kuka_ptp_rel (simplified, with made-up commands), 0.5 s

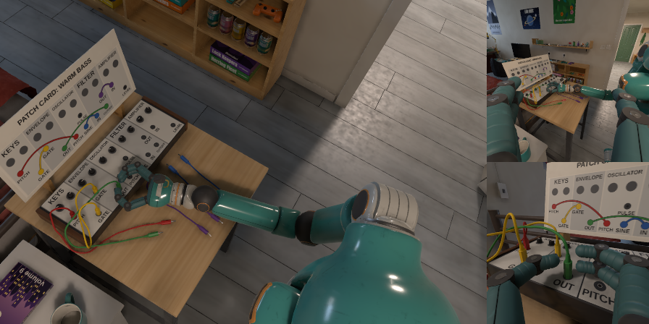R joints 17 12 -3 94 33 -10 67, 612 -211 76, 98 22 -1, 22 -98 5, 20, tips 0 -19 130, 12 18 131, -12 17 131. L joints 16 37 34 132 -62 78 -120, 326 207 350, 28 -96 -7, -96 -28 -2, 126, tips 0 75 145, 12 -74 147, -12 -74 147. Torso joints 475. Base. Camera 286 175 1071, 3 -51 -86, -93 -33 15

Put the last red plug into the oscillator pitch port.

R: PTP_REL {A1 -4.31, A2 -0.33, A3 0.47, A4 5.64, A5 -0.34, A6 -1.69, A7 -0.11}
R: GRIP(18.1)
R: SET_index({index_x 0.0, index_y -1.0, index_z 0.3})
L: PTP_REL {A1 -0.05, A2 -0.03, A3 -0.01, A4 0.01, A5 -0.01, A6 0.02, A7 -0.02}
